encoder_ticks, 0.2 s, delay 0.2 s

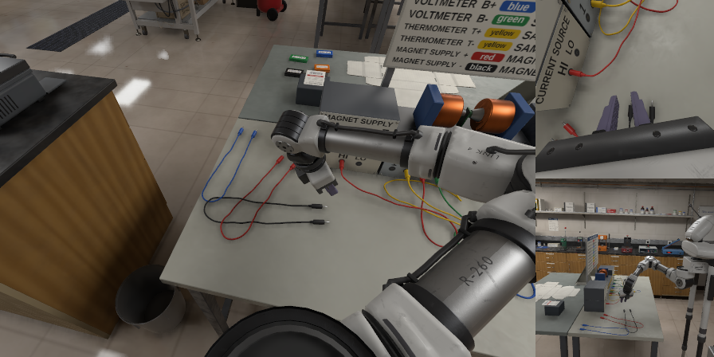R joints 53 104 -99 123 75 -96 135, 692 -49 85, 22 -46 -86, -90 -43 0, 22. Torso joints 605. Base. Head 12 49. Camera 247 16 594, 65 14 -75, 21 -98 0
2646,3235,918,3445,2903,956,3580,22,605,0,0,2048,2184,2602

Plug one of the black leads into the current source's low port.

2531,3227,873,3367,2991,914,3796,22,605,0,0,2048,2186,2600
